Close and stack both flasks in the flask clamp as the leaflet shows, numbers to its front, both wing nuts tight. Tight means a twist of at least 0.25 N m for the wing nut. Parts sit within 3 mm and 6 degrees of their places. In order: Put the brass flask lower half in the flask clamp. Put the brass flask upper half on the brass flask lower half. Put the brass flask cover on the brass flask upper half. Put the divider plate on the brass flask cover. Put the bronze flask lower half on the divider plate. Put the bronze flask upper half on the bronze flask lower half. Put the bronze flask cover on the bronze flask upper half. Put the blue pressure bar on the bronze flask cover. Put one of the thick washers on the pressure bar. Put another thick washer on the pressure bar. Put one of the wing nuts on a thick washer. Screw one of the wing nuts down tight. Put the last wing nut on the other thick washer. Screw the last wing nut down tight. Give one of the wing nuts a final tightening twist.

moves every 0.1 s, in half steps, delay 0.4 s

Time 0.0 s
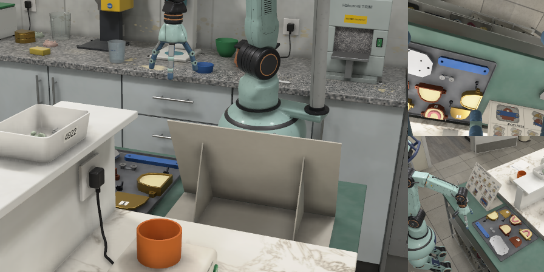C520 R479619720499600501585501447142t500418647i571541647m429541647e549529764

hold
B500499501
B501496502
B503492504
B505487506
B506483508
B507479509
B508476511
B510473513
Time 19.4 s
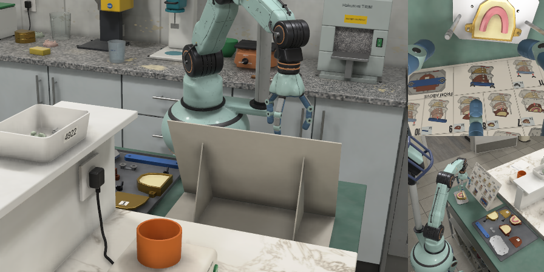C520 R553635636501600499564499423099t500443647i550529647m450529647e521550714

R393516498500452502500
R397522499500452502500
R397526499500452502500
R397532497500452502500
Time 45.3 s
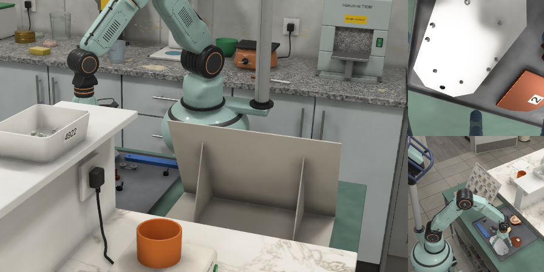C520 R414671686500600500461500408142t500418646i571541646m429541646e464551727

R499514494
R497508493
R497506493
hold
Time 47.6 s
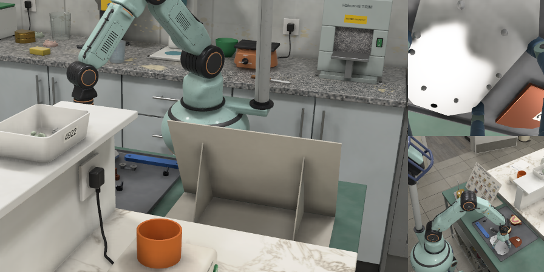C520 R413677684500600500461500408124t500420647i555535650m445535650e462553725

R590452470500502498500
R596462469502504498500
R598470470
R599474468500502498500
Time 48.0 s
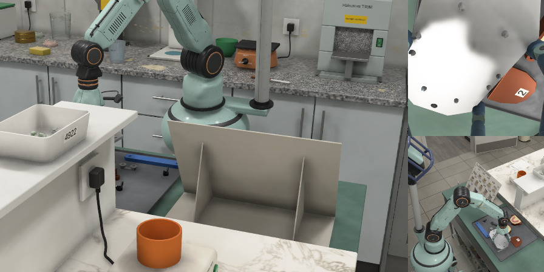C520 R422659681499600499460499408122t500421647i553536650m447536650e474544731

R601474468i495489501m505490501
R601474468500502498500
R601476468
R601476468500502498500
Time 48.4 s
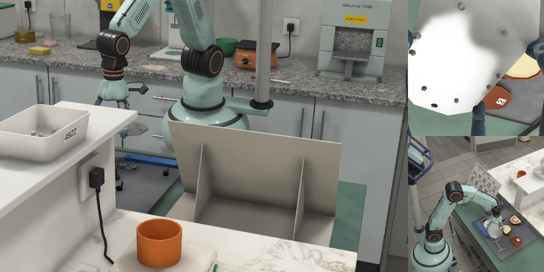C520 R442652674499600500458500409122t500421647i553536650m447536650e484539733

R601476468
R599476468500502498500
R601476468500502498500t500516504i495488501m505489501
R601474468
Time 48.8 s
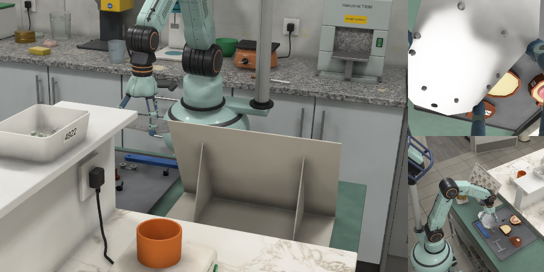C520 R464647667499600500456499410122t500421647i554536650m447536650e492537735

R603474468500502498500
R601476468
R599478468500502498500
R601480468
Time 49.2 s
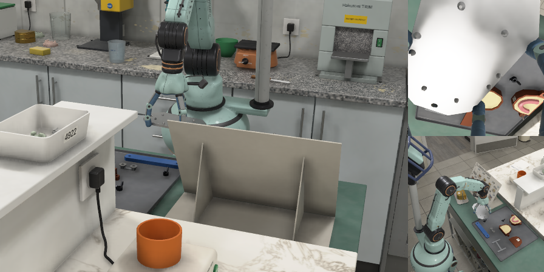C520 R486642659499600500455499411122t500420647i554536650m447535650e498537734

R603482466500502498500
R601486468500502498500i496488501m504489501
R603488468500502498500
R601490468498502498500
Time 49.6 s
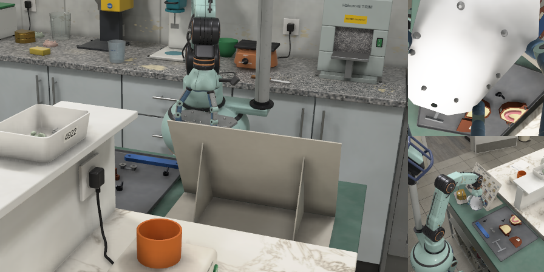C520 R505637653498600500454499411122t500420647i554535650m447535650e502538731

R601492466498502498500
R603494468500502498500
R603498468500502498500t500516504i493492501m507492501
R603500468500502498500
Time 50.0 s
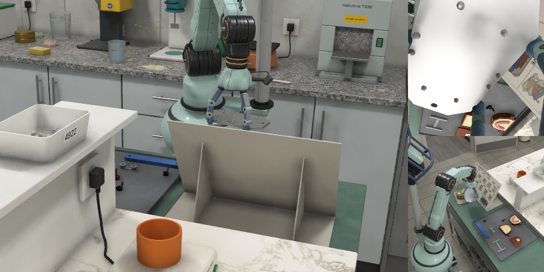C520 R527634645499600500452500412122t500420647i554535650m447535650e509542724

R599504468500502498500
R592512471
R560526482
R523536494
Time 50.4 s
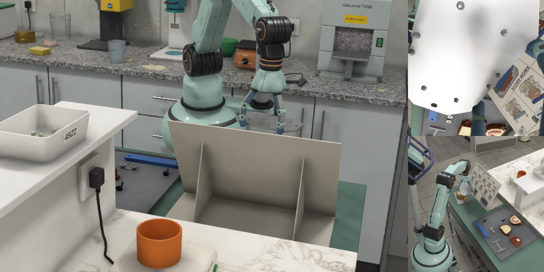C520 R552633637499600500450499413122t500420647i554535650m447535650e522551713

R502526498
hold
R500498500
hold
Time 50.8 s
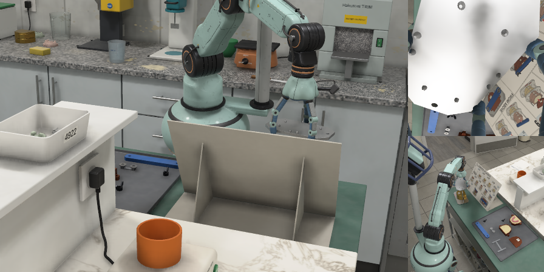C520 R569638631499600500450500414122t500421647i553536650m448536650e530560707

hold
hold
R500500502500502500500
R500504502502502500500
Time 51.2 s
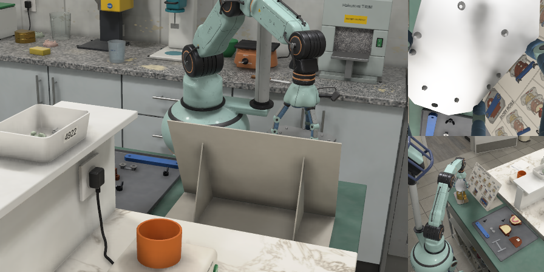C520 R569640631500600500450500414122t500421647i553536650m448536650e530560707

R500506502
R500508500
R500506500
R500504500
R500502500
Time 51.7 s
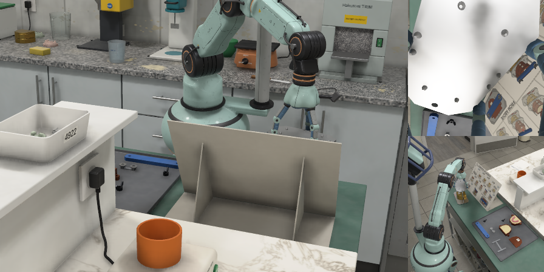C520 R569641632499600500449500414122t500421647i553536650m448536650e530560707

hold
hold
hold
R498514502
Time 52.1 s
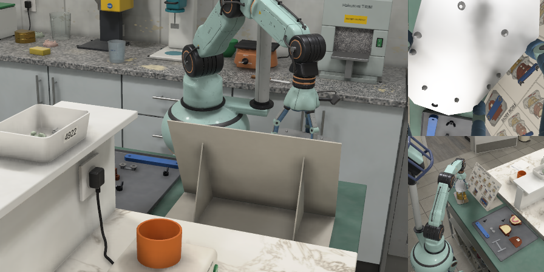C520 R569643631499600501449500414122t500421647i553536650m448536650e530561706

R498534502
R500544500
R500542500
R500544502
R500544500
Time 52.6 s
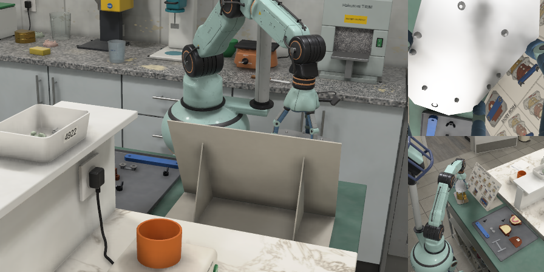C520 R569646632499600500449500414122t500421647i553536650m448536650e531561706

R500542500
R498538500
R498530500
R500518500
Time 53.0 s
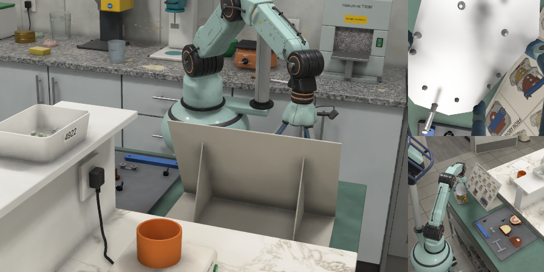C520 R569656632499600501449500414122t500421647i553536650m448536650e532565703

R500506502
R500500502
hold
hold
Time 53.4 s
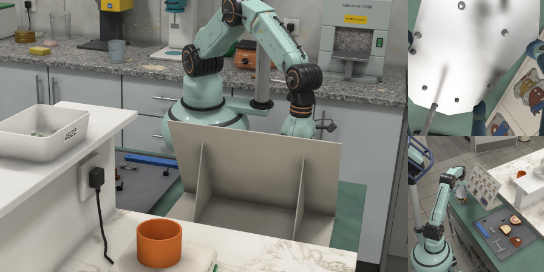C520 R569664631499600501449500414122t500421647i553536650m448536650e532567702

R500502500t500508503i497495501m503495501
Rt500501500i500500501m501500500
Rt500498499i502501500m498501500
R500500500t500496500i504502501m496502501
Ri509503499m490503500
Rt500498500i512503498m487503498
Rt500501500i510502497m489502497
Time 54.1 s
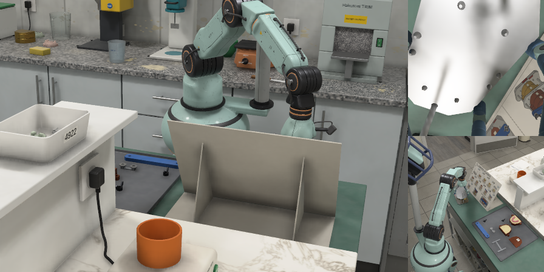C520 R569664631500600501449500414125t500419646i554537650m448537650e532567702

Ri507501497m492501497
Rt500501500i505501498
Rt500501500m497500499
hold
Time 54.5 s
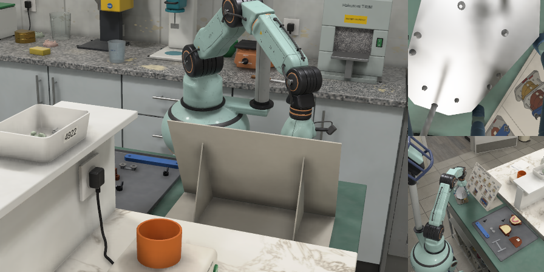C520 R569664631500600501449500414142t500416646i566540649m435540649e532567702

hold
R500474500
R500442500
R500414500498500500500
R498400502t500501500i500499500
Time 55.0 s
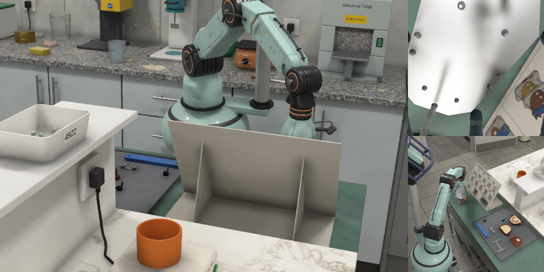C520 R569664631500600501449500414142t500418647i571541647m430541647e532567702

R486396502500498500500
R469408501500494500500i499499500
R435444501500486500500t500505502i494497502m506496502
R405480500502480500500t500503500i497499500m503498500
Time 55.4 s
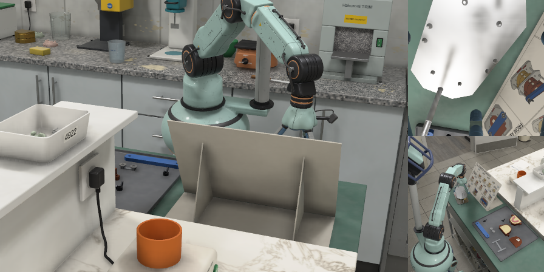C520 R568650631500600500449500414142t500418647i571541647m430541647e530561706

R390498502502476500500t500504501i496498501m504498501
R388502504500476500500t500502499i499499499m501500499
R390504504500476500500t500502501i497498501m503498501
R392506502500478502500t500502499i499499499m501499499
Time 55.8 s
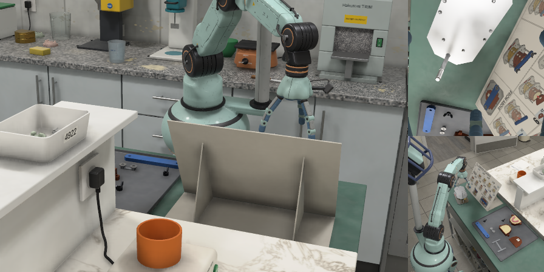C520 R558635632500600499456499410140t500421648i567539648m432539648e523554711

R390508502500478502500t500501500i498499500m502499500
R392510502500478502500t500506501i493496502m507496502
R392514502500476502500t500500499i501500500m499501500
R390518502500476502500t500504501i496497501m504498501
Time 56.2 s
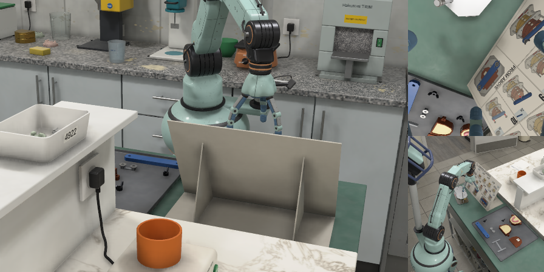C520 R534635633501600500473500404134t500424648i564537648m435537648e512549715

R390520502500476502500t500501499i501501498m499501498
R394524501500478500500t500503499
R395526495500478500500i500500498m499500498
R396526489500476502500t500503499i498499499m502499499
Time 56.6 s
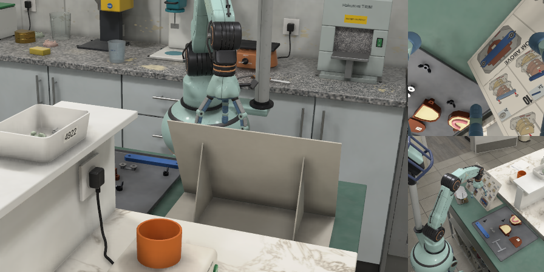C520 R510638634500600499490499400127t500428647i561535649m438536649e503547716

R395524483500476502500t500502500m503498500
R394526478500476502500t500503501i496498501m504498501
R397526475500478502500t500502500i498499500m503498500
R397526471500478502500t500502501i495497501m504497501
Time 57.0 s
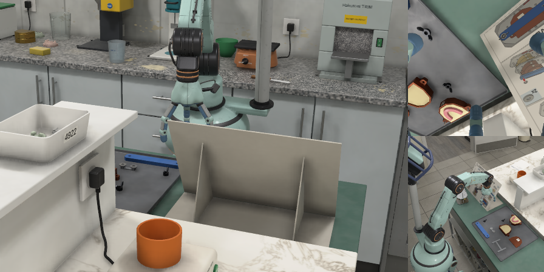C520 R487643634501600500508500400123t500431647i560535647m439535647e495549714

R398526469500476502500t500502499i498499499m502499499
R398528467500476502500t500502500i497498500m503498500
R398530465498476502500t500507500i491495500m509495500
R402534466498476502500t500503500i497498500m503498500
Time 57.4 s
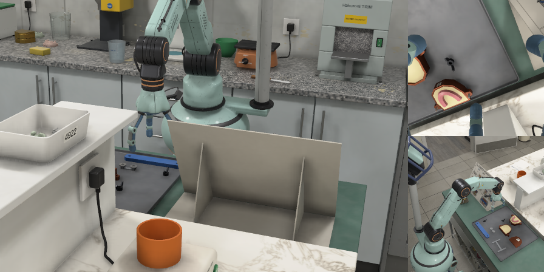C520 R464648630500600500525500403115t500434647i557533647m443533647e485558707

R406544468500476502500t500503500
R415554472500474502500i497498500m503498500
R440556480498478502500t500506501i490494500m510494500
R467548489498484502500t500501500i498499500m502499500
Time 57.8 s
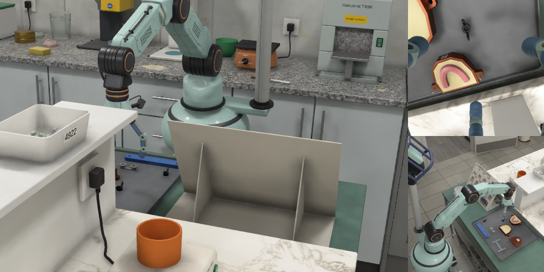C520 R441655623500600500543500410102t500439647i550529647m449529647e473573699

R489528494i504502500m496502500
R498510498
Rm497502499
R500500500500500500500
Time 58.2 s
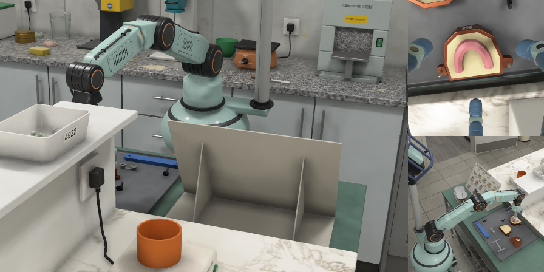C520 R425666618500600500558501418091t500443647i545526647m455526647e465589694

hold
hold
R502512500
R500524500
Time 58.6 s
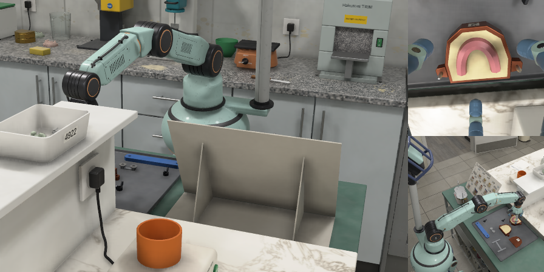C520 R425668618499600500559501419100t500441647i550529647m450529647e465590693

R500532500
R500534500
R500532500
R500526500
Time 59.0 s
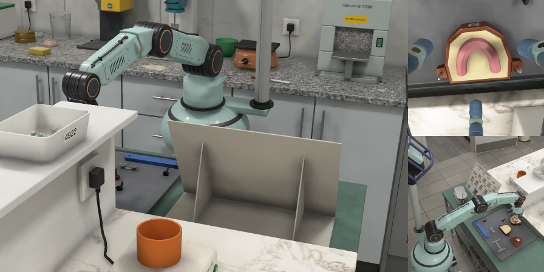C520 R425670618499600500559501420100t500441647i550529647m450529646e465591693

R500516500
hold
R500500500
Rt500508500i496498500m506497501
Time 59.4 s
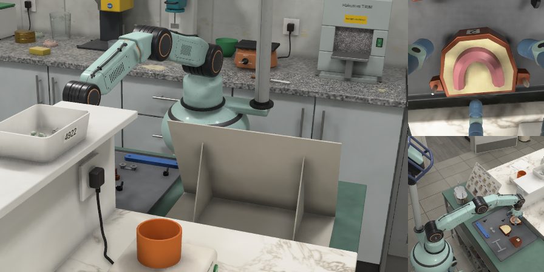C520 R425677618499600500559501420100t500441647i550529647m450529646e464594692

Rt500514500i490495500m511494501
Ri490495500m511494500
Rt500502500i490494500m510494500
Rt500499499i495496499m506496499
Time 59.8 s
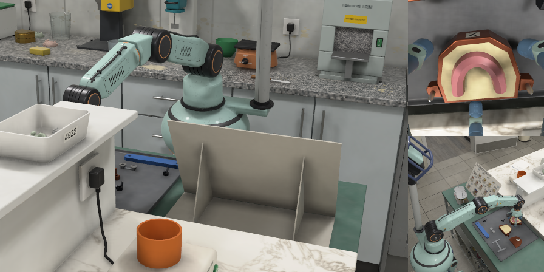C520 R425678618499600500559501420100t500441647i550529647m450529646e464594692

Rt500510499i482489497m518489497
Rt500521496i471484492m529483491
Rt500523496i469483491m532482490
hold
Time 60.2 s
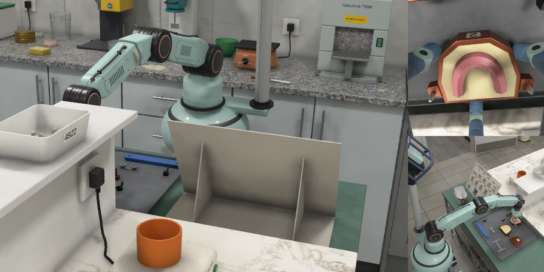C520 R425678618499600500559501420085t500449647i544525647m456525647e464594692

Rm530482491
hold
Ri470482491
hold
R500494502
R500474502
R502448500
R512418504
R527400509500502500500
R553406521500504500500
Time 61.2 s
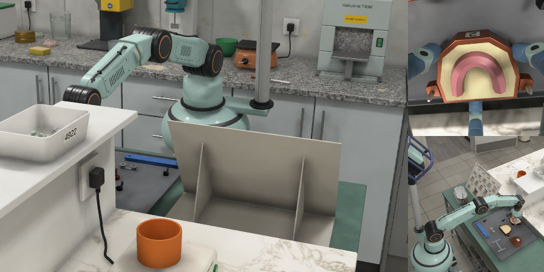C520 R425678618499600501559501420083t500450646i543524647m457524647e465593692

R578428529500504500500
R593444536500506500500
R595454536500506500500
R597460536500504500500
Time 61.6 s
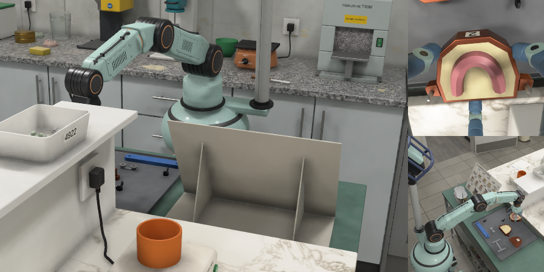C520 R427663619499600500559501419083t500450646i543524647m457524647e467585695

R599464537500504498500
R602466535500504498500
R604466533502504498500
R605466529502504500500
